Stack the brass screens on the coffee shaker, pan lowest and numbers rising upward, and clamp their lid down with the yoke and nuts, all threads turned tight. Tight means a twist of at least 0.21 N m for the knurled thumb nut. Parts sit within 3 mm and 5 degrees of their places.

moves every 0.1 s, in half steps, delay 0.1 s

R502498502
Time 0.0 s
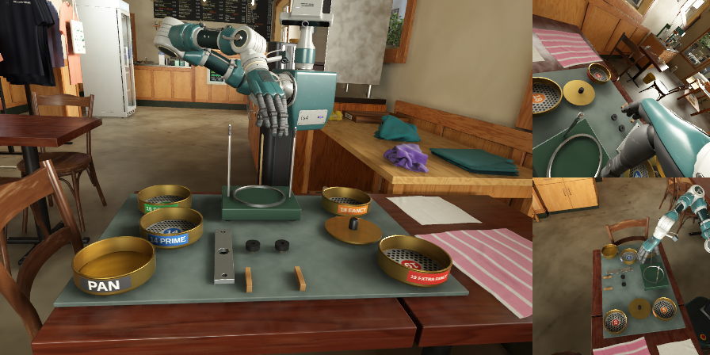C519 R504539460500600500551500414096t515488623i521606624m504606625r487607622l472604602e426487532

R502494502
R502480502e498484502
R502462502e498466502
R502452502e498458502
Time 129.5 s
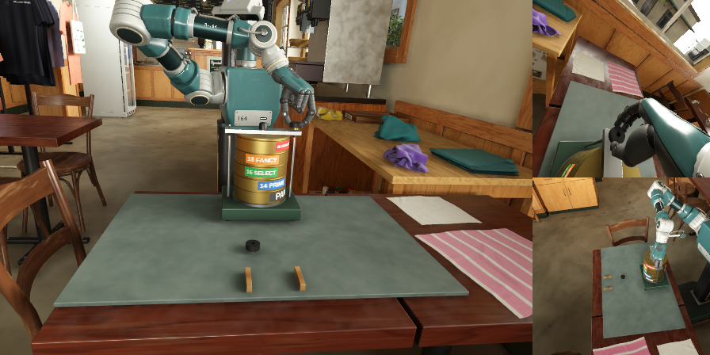C519 R521536472500600501590500457024t516526624i524565625m505565625r491541557l479541552e416480477

R496498504498596502500e565420546
R496498504498600500500
R498498506498604500500t499509498i498491498r500502499e597434548
R498496504498604502500
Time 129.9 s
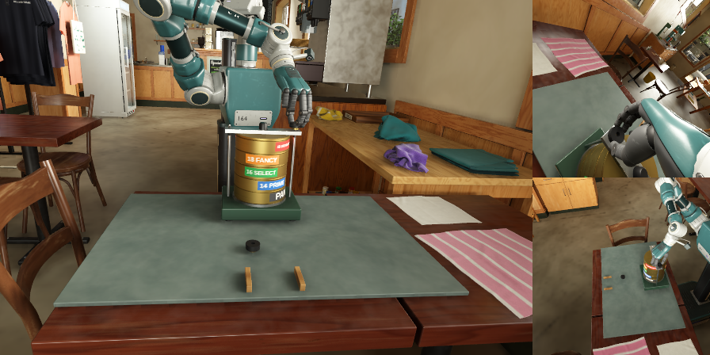C519 R521536472501600501540501409024t517526624i525566625m506564625r490542556l478541551e428464486

R498496504498586502500t499505499i499495499m500494498r500501500
R498498506498544502500t500501500i500499500m500499500r500499500
R498498504498494502500t501500500i500501500m500501500e500498502
R498500504500444502500t501499500i500502500m500502500r500499500e448516483
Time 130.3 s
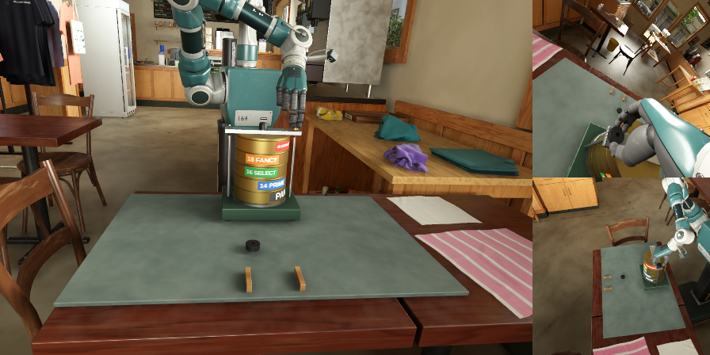C519 R521536472500600501495501400026t516525624i525566625m506564626r490542556l478541551e444457493

R498500504502412502500t500498500i500502500m500502500
R500500502502400500500t499497500i500502500m500503500e403554454
R502502502502400500500i500502499m500504499
R504502506500402500500t500499500i500502499m500503500
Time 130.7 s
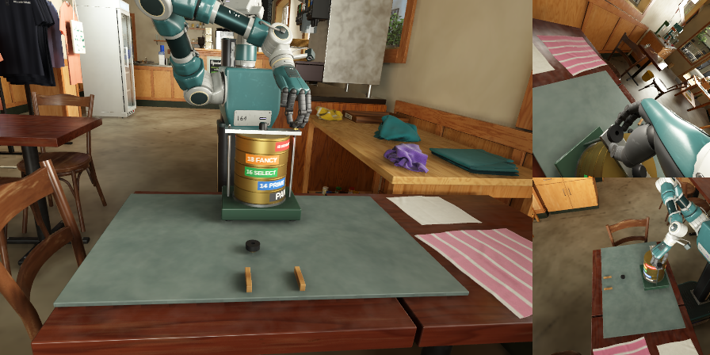C519 R520536472499600501555501416032t517522624i525570626m506567626r490542556l478541551e429463487

R504502504500404500500m500501500
R504500504502406500500e453610441
R502500502502408500500m500501500r500500501l500500501
R500502502502408500500
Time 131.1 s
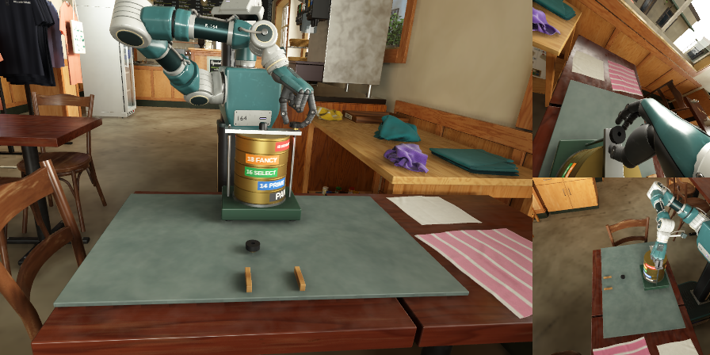C519 R521536472499600500596501472034t517522624i525572625m505570626r490542556l478541551e416482476

R502500504502406498500r500499502
R504500504502404500500t499500500m500502500r500500503l501498503
R504500504500402500500i499501500r500500504e553554467
R504500504500398500500t498499500r500499503l500499502
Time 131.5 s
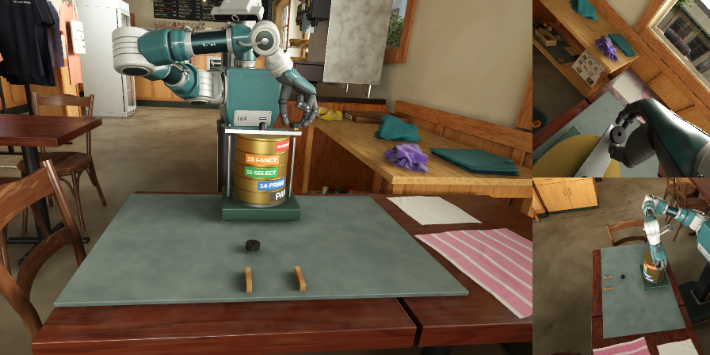C519 R520536472499600500592501540035t517522624i525572625m505571626r490541559l479540553e419499467

R502500504500398500500r500500502l501498503e583532476
R502500504500398500500i500500501m501501500r500500502
R502498504500398502500r500500502e596514490
R502500504500400502500r500500502l500500502
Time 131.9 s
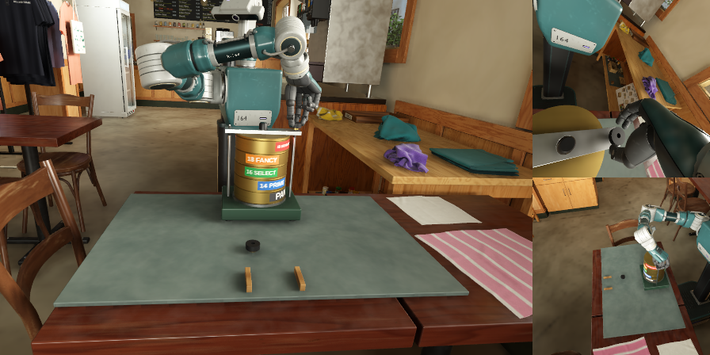C519 R521536472501600500540500592037t515521624i524573625m506573626r490541562l479538557e435507462

R502500504500402502500t500501501i500498500m500497500r500499504l500501503e588492506
R500500502498430502500t500504501i500494500m500494500
R500498502498466502500t500505500
R500498502498488502500t500503500i500494500m500494500
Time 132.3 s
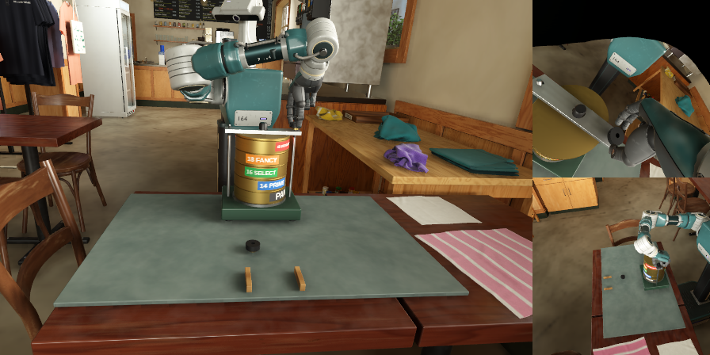C519 R521536472501600500482500598032t515522625i524569626m506569626r491540566l479538559e452507462

Rt500501500i500494500m500494500
Ri500494500m500494500
Rt500503499i500498499m500499499
R500500502500504502500t501509498i499497498m500498498r499500499l500501499
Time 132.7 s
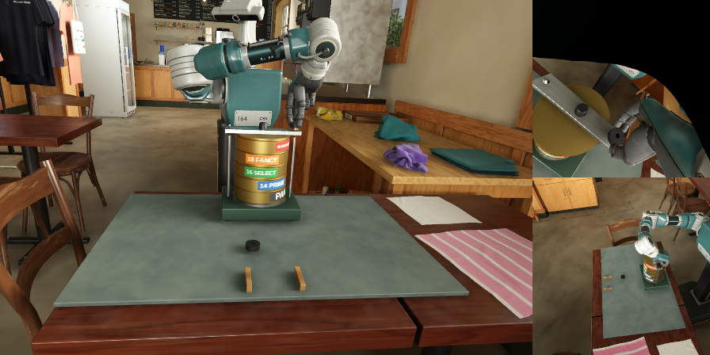C519 R521536472501600500479500598027t515522625i524564626m506564626r491540566l479539560e453507462

R500502500500534500500t501515497i499495498m500496498r500500497l500500498e470496497
R500500502498574500500t502518496i498492498m500493497l501500497
R500500502498598500500r500500497l501500497e412492498
R500500502500604500500r500500497
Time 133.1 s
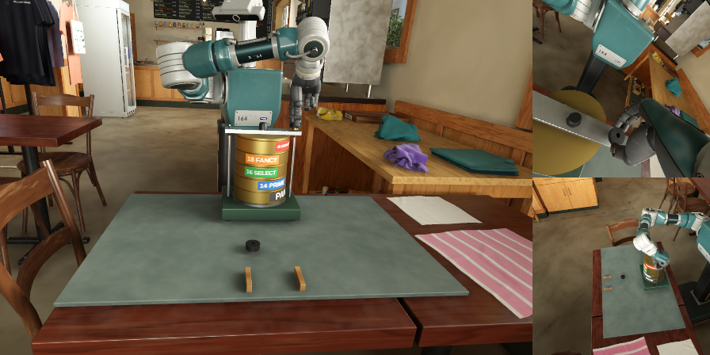C519 R521536472500600499515501599025t513524624i524564625m507564625r490540564l479539557e447506462

R498500502500604500500i499492498r500500497l500500497e402484511
R498500502498604498500r500500497
R498500504498604498500
R498500504500604500500t505515496m499491497r500501497l500501498e429454532
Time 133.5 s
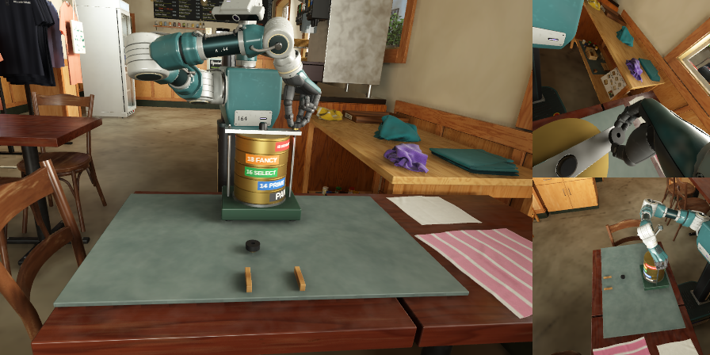C519 R521536472499600499579501561025t513525624i524564626m507565625r491540560l479539554e427502464

R498500502500600500500
R498500502498596500500e463426543
R496500504498594500500r499501498l500501499
R496500504498592500500
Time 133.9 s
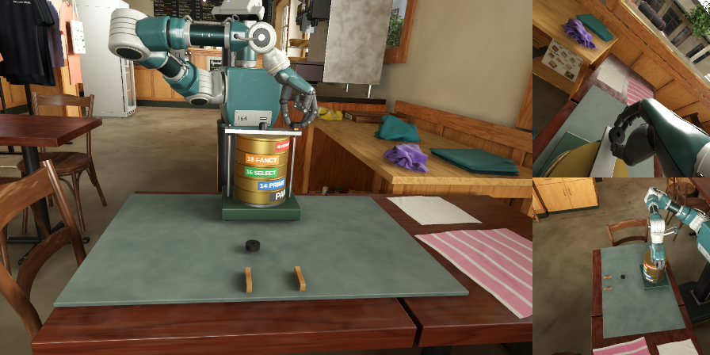C519 R521536472499600501600501493025t514526624i524566626m506566626r491541558l479540553e415490472

R498500504498592500500t503513497i498489497l500501499
R498500504498592502500e545414547
R498500504498594502500r500502499l500501499
R498498506498600502500
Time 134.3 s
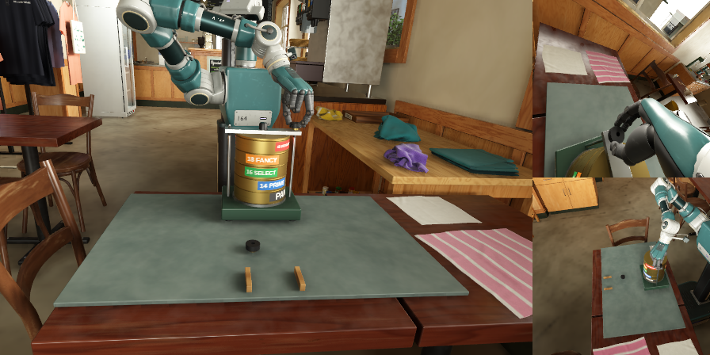C519 R521536472500600501574501432025t516526624i524566626m506565626r490541556l478541551e419472481

R498498504498604502500e595432548
R498498504498604502500
R498496506498594502500t500509498i499492498m500494498
R498498504498554502500t500503499i500498499m500499499
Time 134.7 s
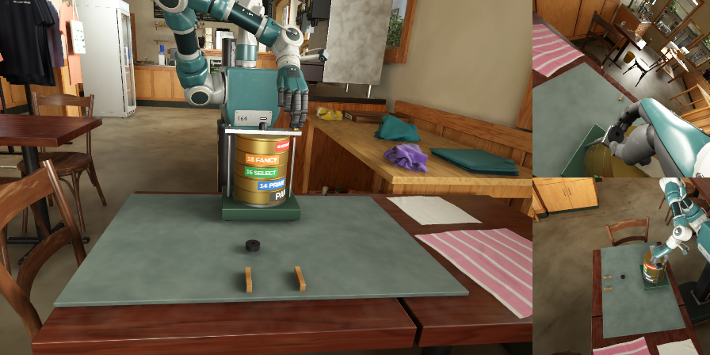C519 R521537472501600501508501400025t517526624i524566626m506565626r490543556l478542551e438459491

R500498504498504502500t499500500i500501500m500501500e510494506
R498498504500452502500t500499500i500502500m500502500e458512485
R498500502500416502500t500498500i500502500m500502500
R500502502502402500500t500497500i500502500m500503500e403552454
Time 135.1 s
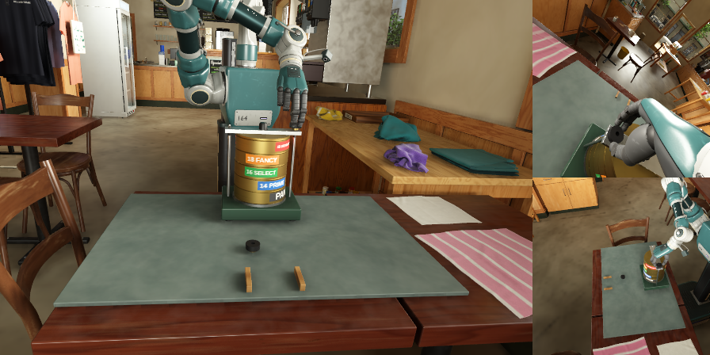C519 R521536472500600501517501401029t516525624i524569626m506567626r490543556l478542551e440457492

R502502502502400500500t500495500i499506500m500506500r500499502l500499501
R504502504500400500500t499497500i499506499r500498504l500498504
R504502504500402500500i499503499r500499503l501497504
R504500504502406500500t499500500i500500499r500499506l501499505e451606443
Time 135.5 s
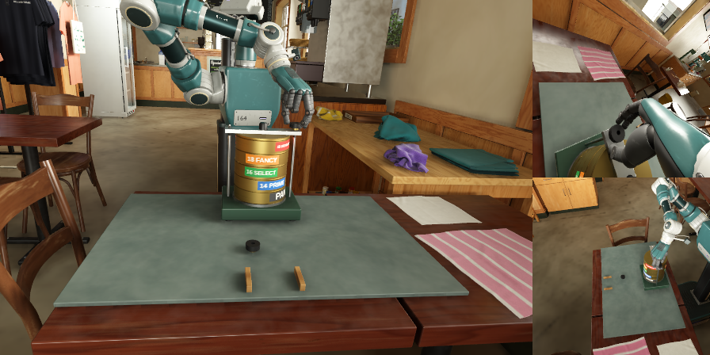C519 R520536472499600500579501439038t516520624i524574626m506572626r490541558l478540553e421470482

R502500504502408500500i500498500
R502502502502408500500l500500503
R504500502502408498500r500500502l501499502
R504500502502404500500r500500502l500500502
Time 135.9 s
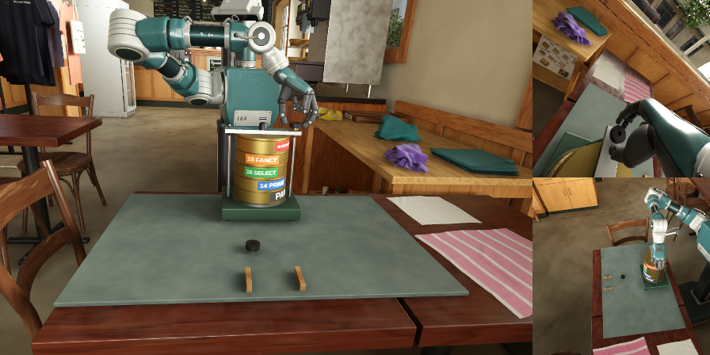C519 R520536472499600500600501502038t515520624i523573625m506573626r490541563l478539557e415490472

R502500504500400500500r500500502e549560465
R502500504500400500500l500500501
R502500504502400500500e577534476
R502500504502398500500
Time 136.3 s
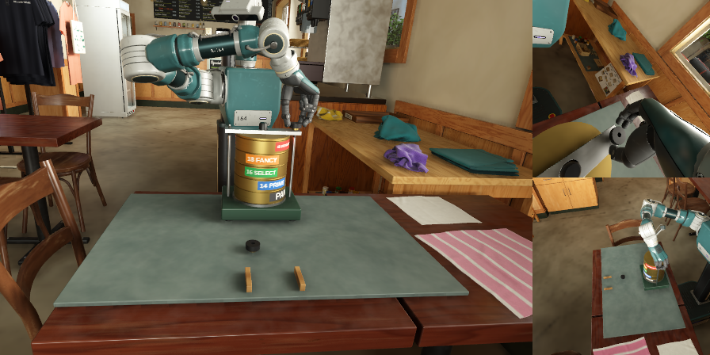C519 R520536472500600499573501568038t515520624i523573625m506573626r490541565l478539559e425503464

R502498504500398500500
R502500504500398502500e600512495
R502500504498400502500m500498500e598494503
R502500504498422502500t500505500i500495500m500494500e570486508
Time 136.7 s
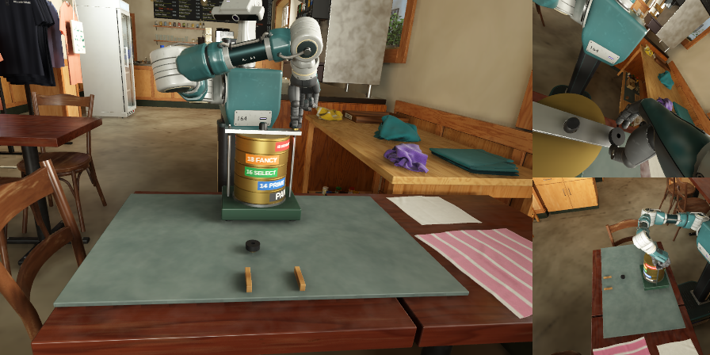C519 R521536472501600500507500600038t515520624i523573625m506573626r490541565l478539559e444508461

R502498502498458502500
Rt500505500i500495500m500494500
Rt500499500i500495500m500494500
R500500504498500502500i500495500m500494500
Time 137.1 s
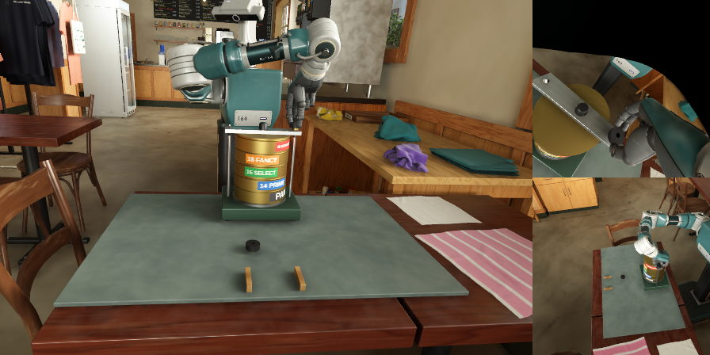C519 R521536472501600500479500598029t515523625i523568625m506566626r490541565l478539559e453506462

Ri500495500m500499499
Ri500494500
Rt500503500i500499500m500497499
Rt500508499i500497499m500494499l500500499
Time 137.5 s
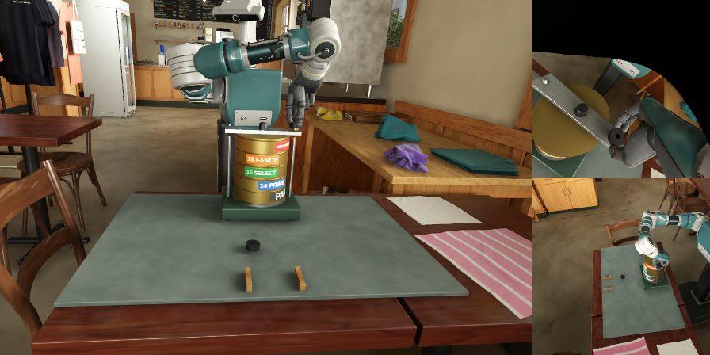C519 R520536472500600499479501598028t515521625i524563626m506565625r490541565l478539559e453506462

R502502500t501513498i499495498m500492498r500500497l501500497
Rt501511498
Rt501511497i499494498r500500497l501501497
Rt501512497i499493498m499492497r500500497l501501497
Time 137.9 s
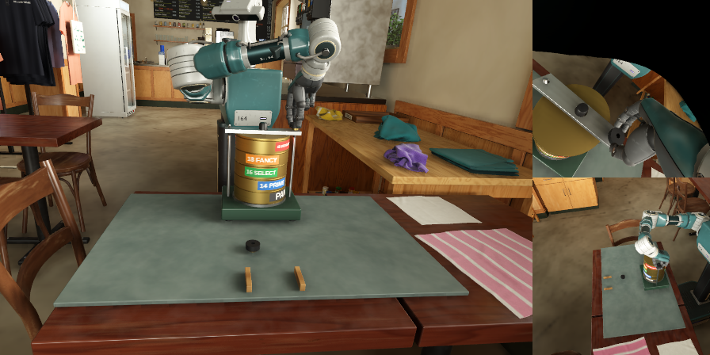C519 R521537472500600499479501598025t515524625i524564626m506564626r490541563l479539556e453506462

Rt501513497m499491497
R500500500500510500500t501514497i499492498r500500497l500500498
R500500500500546500500r500500497l500500498e460496497
R500502500500582500500m500491496l500500498
R500502500498600500500
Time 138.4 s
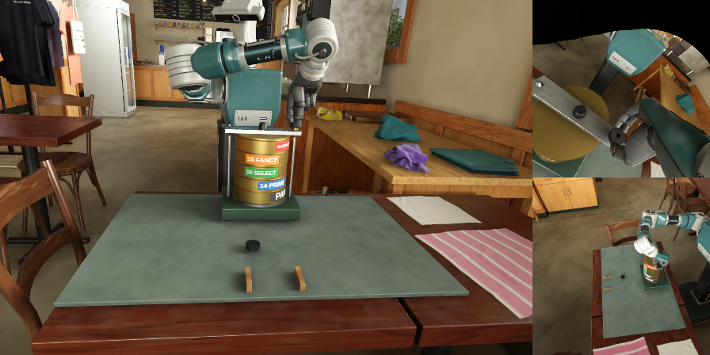C519 R521537472500600499501501600024t514524624i524563626m506563626r490541559l479540553e445506462

R500502500498604500500r500501498l500501499e404488506
R500502500500606500500
R498502500500606498500e405472522
R498502500498604498500t503513497m500490496r499501499l500501499
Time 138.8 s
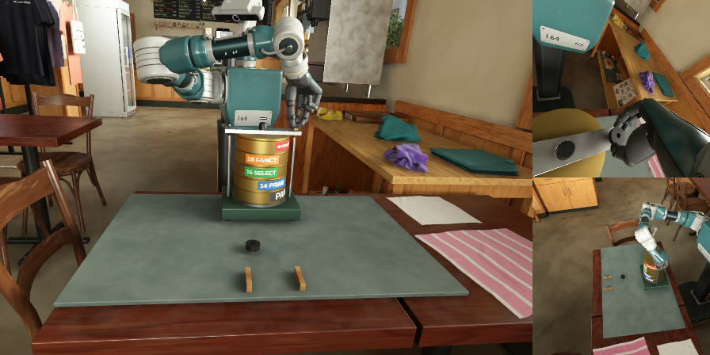C519 R521537472499600499563501578024t514525624i524563626m506564626r490541557l479541552e431503463

R496502500498602500500
R496502500500600500500e447436541
R496502502498598500500
R496502502498594500500
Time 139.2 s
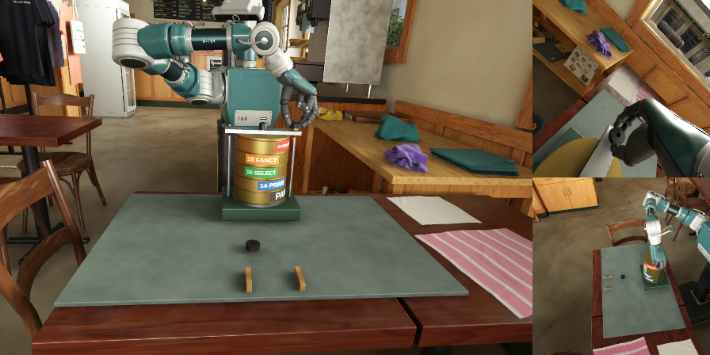C519 R521536472499600500599501514024t515525624i525564626m506564626r490542556l478542551e417493470

R496502504498592500500
R494502504498592500500e527414547
R496500504498594500500i497490497r500501499
R496500504498596502500
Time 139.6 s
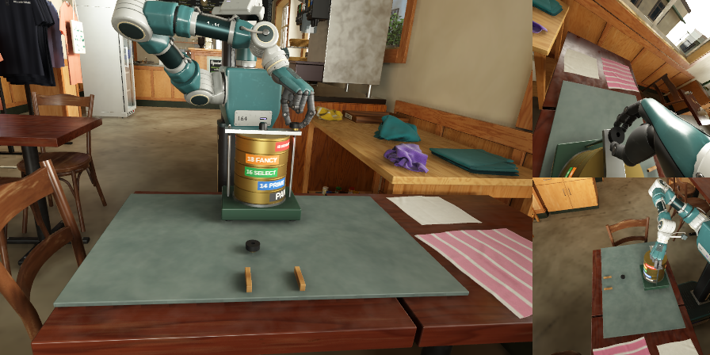C519 R521536472500600501586500449024t516526624i525565626m506564626r490542556l478542551e418475480

R496500504498600502500e585428546
R496500504498604502500
R496498504498604502500e605448549
R496498504498584502500t499506499i499494498m500494498
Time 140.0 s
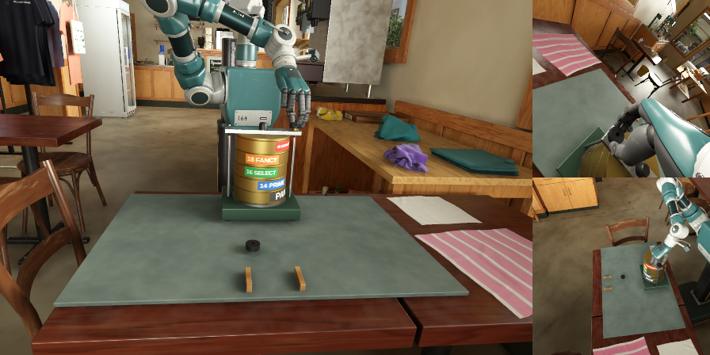C519 R521537472500600501521501402024t517525624i524565626m506563625r490543556l478542551e440458492

Rt500501500i500499500m500499500
R498500504500488500500t500499500i500501500m500501500
R498500504502440500500i500502500m500502500
R498502504502410502500t500499500i500503500m500502500e411538462
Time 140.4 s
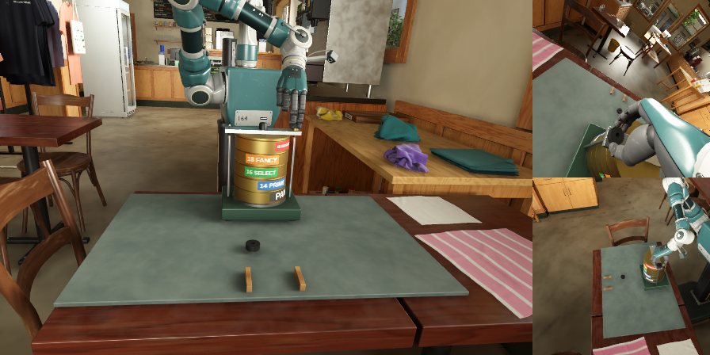C519 R521537472500600501505501400028t517523625i524566626m506565626r490543556l478542551e439458491

R500502502500400500500t500498500i500502500m500503500
R502502504500400500500t499495500i499507499m500508499r500499502l500499501e409564456
R504502504502404500500t499497500r500498506l501498506
R504500504502408500500t498499500m500505500r500499505l500499504
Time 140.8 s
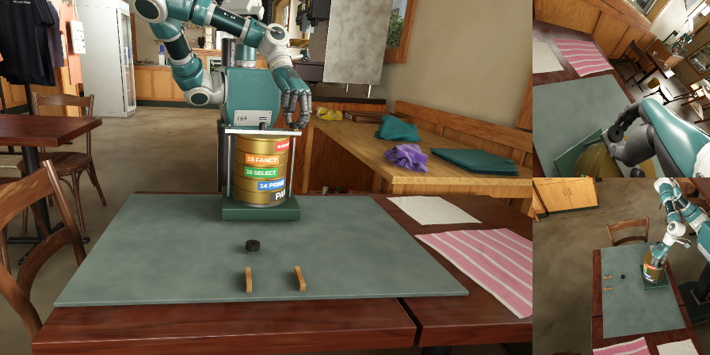C519 R520537472499600500564501423033t517521624i524571626m506568626r490543556l478541551e424467484

R504500504502408498500i501500500m500501500r500499503l500499503e453610441
R502500504502408498500t499501500i501498500r500498503l500500502
R502502502502408500500r500498504
R504500504500408500500
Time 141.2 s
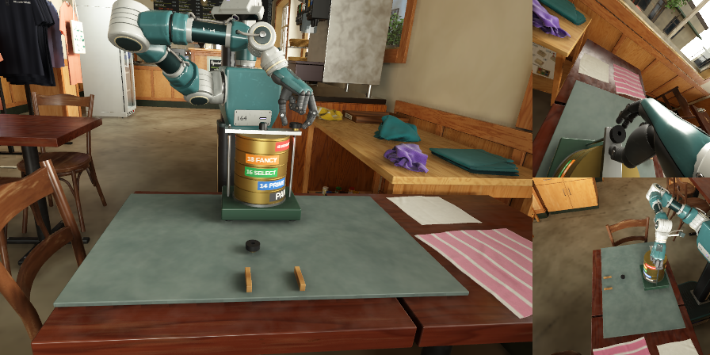C519 R520537472499600500598501480038t515520624i524574625m506573625r490540561l478540556e415487473

R504500504500404500500l501500502
R502500504502400500500r500501501e553562465
R502500504502398500500r500501501
R502500504502398500500r500501501l500500501e579530478
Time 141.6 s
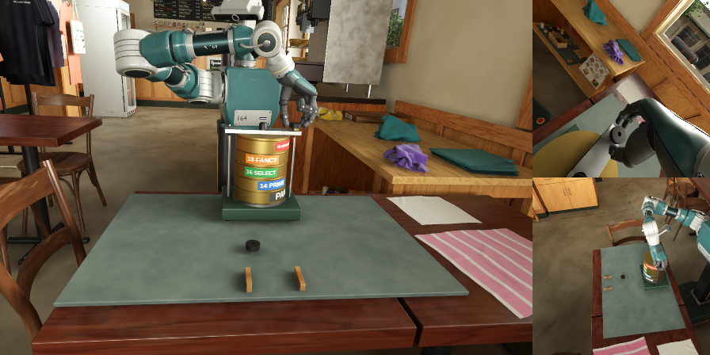C519 R520537472499600499587501549038t515521624i524573625m506573625r490539565l479540558e422502465

R502500504500398500500
R502498504500400502500
R502498504500400502500l500499501e598508497
R502498502498402502500t500502500i500498500m500498500e594492504
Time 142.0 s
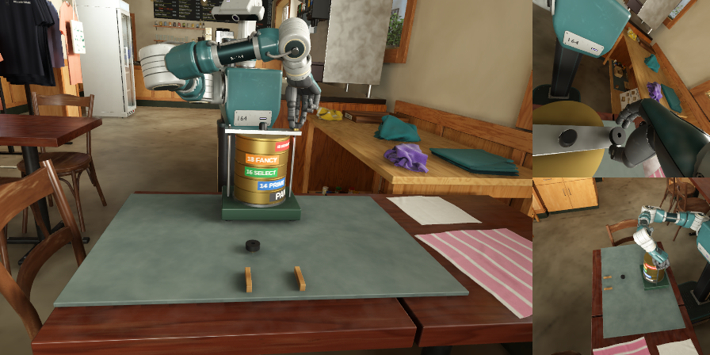C519 R520537472501600500522500598038t515521624i524573625m506573625r490540566l478540559e445508461

R502500502498428502500t500505500i500495500m500495500e566486508
R502500504498464502500
Rt500505500i500495500m500495500
Rt500499500i500495500m500495500
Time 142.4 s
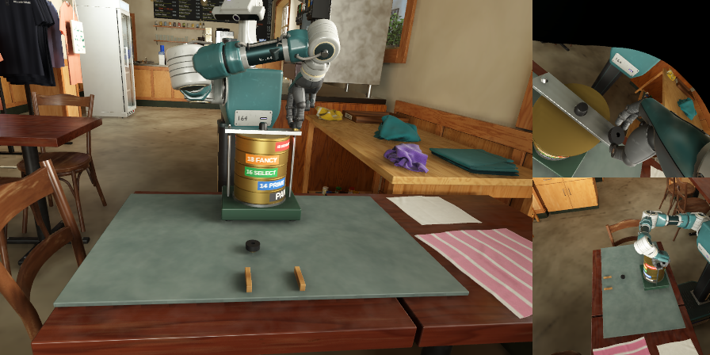C519 R521537472501600500480500598031t515523625i524569625m506569625r490540566l478539560e453506462

Rt500499500i500495500m500495500
R502500502500500502500i500497500m500495500
Rt500507499m500499500
Rt501512498i499496499m500497498r500500498l501501498
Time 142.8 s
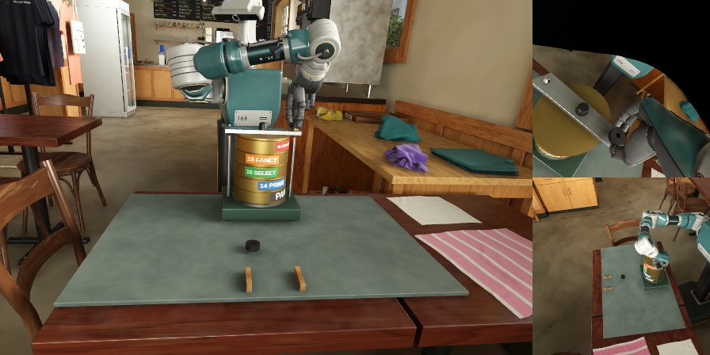C519 R521537472500600500479500598028t515522625i524565626m506565626r490540566l478539560e453506462

R500500502498504500500t501517496i498493498m500494497r500500497
R500500502498534500500l501501497
R500500502498574500500i499491497m499492497r500500497e434494496
R500500502500598500500r500500497l501500498
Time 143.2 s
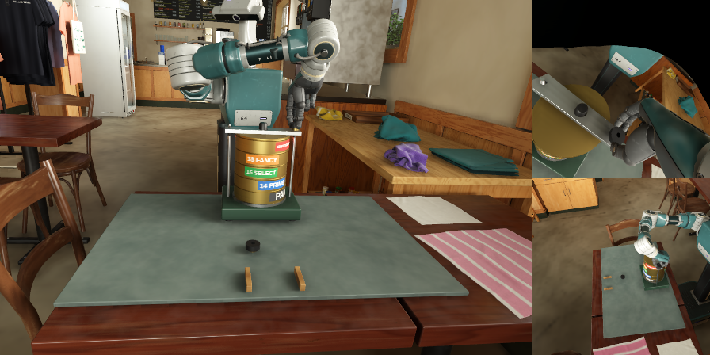C519 R521537472500600499489501599025t514525624i524565626m507565625r490540564l479540558e451506462

R500500502500604498500l500500498
R500500502500604498500t503515496i498492498r500500497l500500498e404482512
R500500502498602500500
R500500502498604500500r500501497l500501498
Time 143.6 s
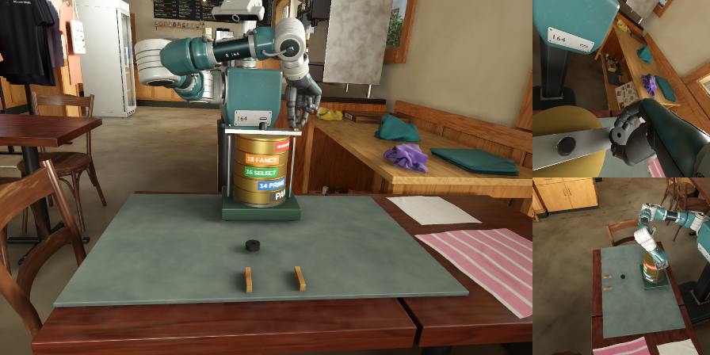C519 R521537472499600500559501581024t513526624i525564625m506565625r490540561l479540555e432504463

R498500502498604498500e427456532
R498500502498600498500
R498500502500596500500t503514497r500501498l500501498e463428543
R498500500500594500500
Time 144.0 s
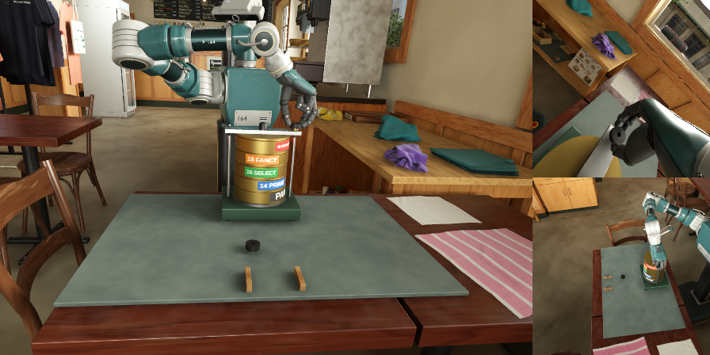C519 R521537472499600500598501519024t514526624i524565626m505565625r490541558l478541553e417494469

R498500502498592500500
R496500502498592500500t501513497i498490497r499501499
R496500502498594502500e543414547
R498500502498596502500
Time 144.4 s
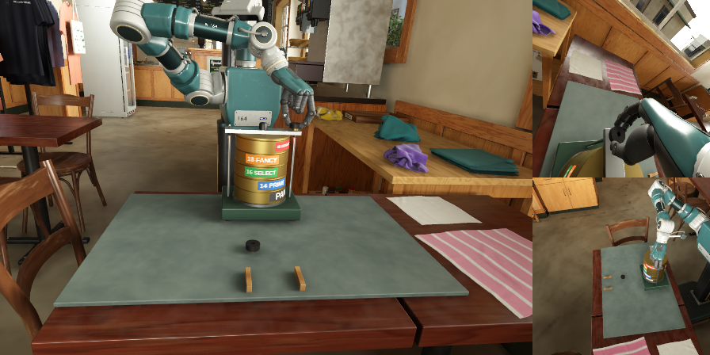C519 R521537472500600502584500446024t516527624i524566626m506565625r490542556l478542551e419473481

R498498502496600502500e581422548
R496498502496602502500
R498498502498604502500e605444549
R498498502498594502500t499509498i499492498m500494498e595468532
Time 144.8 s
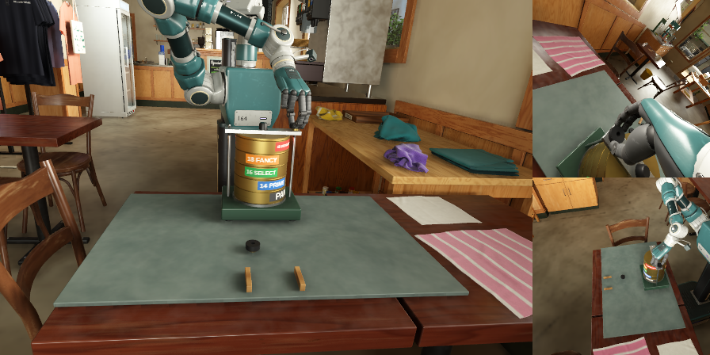C519 R521537472501600501527501404024t516526624i524566626m506565625r489542556l478542551e438458491

R498498502498554502500t500503500i500498500m500499500
R496498502500504502500t500500499i500501500m500501500
R496500502500452502500t501499500i500502500m500502500
R498502502500416502500t500499500i500503500m500503500
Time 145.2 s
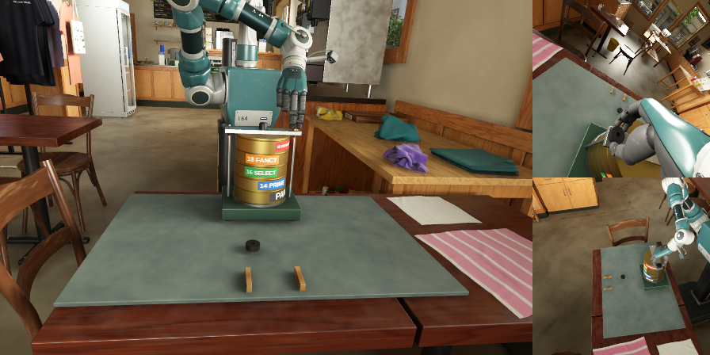C519 R521537472501600501496501400027t516525625i524567626m506565626r489542556l478542551e443457492

R500502502500400500500t500498500i500502500m500503500e403552456
R502500502502398500500t499495500i499506500m500506500r500499502l500500501
R502500504500398500500t499497500i499504500r500499504l501498503
R504500504500400500500i500503499l501497504
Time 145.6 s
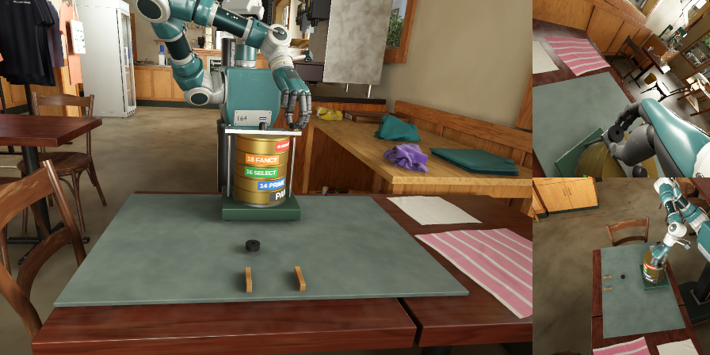C519 R520537472499600501559501419033t516522625i524571626m506569625r490542556l478542551e425467484

R504500504500404498500t499500500i500500499m501501500r500499507l500499504e449606445
R504500502500406498500l500500503
R502502500502406500500l500500503
R504500504502406500500r500500502
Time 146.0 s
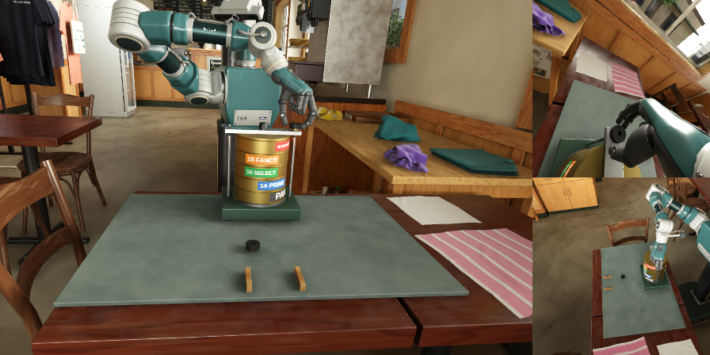C519 R520537472499600500597501477038t515521625i524573625m506573625r490540563l478540556e415487473

R504500504502406498500r500500502l501500502
R502500502500402498500
R502500502500400500500l501500501e565546472
R502500504500398500500
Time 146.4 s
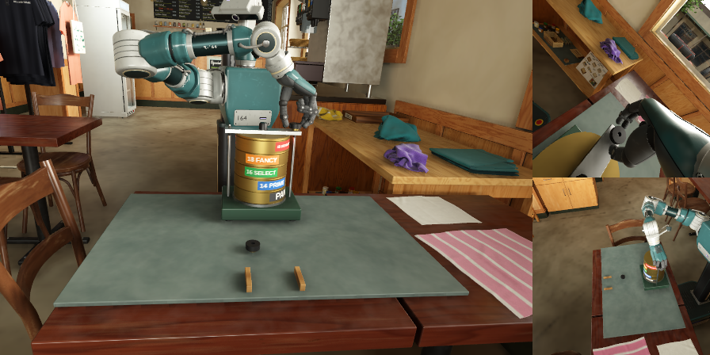C519 R520537472499600500589501545038t515521625i524573625m507573625r490540566l479539559e421502465

R502498504500398500500e588524482
R502500504500398502500
R502498504500400502500e596506496
R502500502500400502500t500501500m500499500e592494504
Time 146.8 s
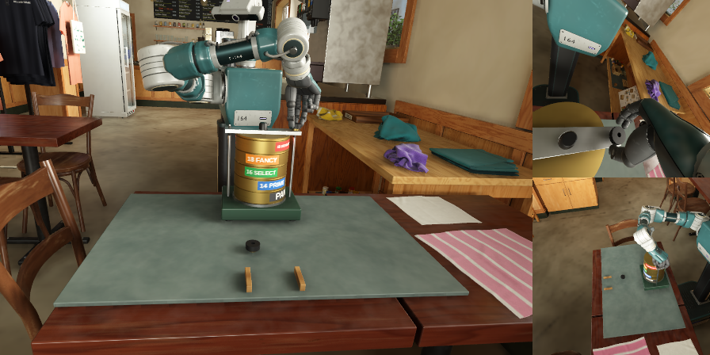C519 R520537472501600499534500594038t515521625i524573625m507573625r490540566l479539559e439508461

R502498502500422502500t500506500i500496501m500495500
R502498504498458502500e540492505
R500500502498486502500t500505500i500495500m500495500
Rt499500500i500493500m500494500
